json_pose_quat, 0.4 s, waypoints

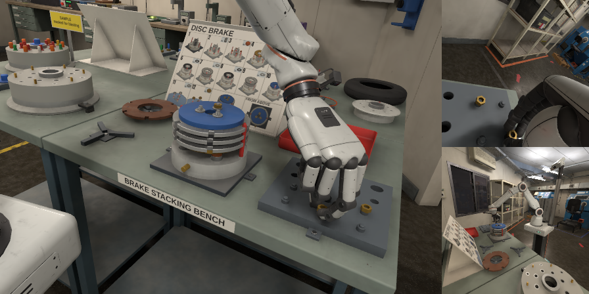R 405 -452 925, -5 -3 -100, -75 -66 6, 9, tips 21 51 176, 33 81 178, 9 83 178, -14 58 86, -30 57 77. Base. Camera -93 -377 1264, 86 22 -46, 28 -96 7
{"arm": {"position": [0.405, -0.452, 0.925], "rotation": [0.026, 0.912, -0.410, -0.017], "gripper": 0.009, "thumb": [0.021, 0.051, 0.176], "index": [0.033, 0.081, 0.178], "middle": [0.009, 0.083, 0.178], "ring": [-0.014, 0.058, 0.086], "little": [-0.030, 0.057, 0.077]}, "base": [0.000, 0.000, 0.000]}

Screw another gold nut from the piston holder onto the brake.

{"arm": {"position": [0.412, -0.438, 0.976], "rotation": [0.026, 0.913, -0.406, -0.018], "gripper": 0.000, "thumb": [0.021, 0.056, 0.175], "index": [0.033, 0.078, 0.176], "middle": [0.009, 0.080, 0.177], "ring": [-0.014, 0.059, 0.081], "little": [-0.030, 0.058, 0.074]}}
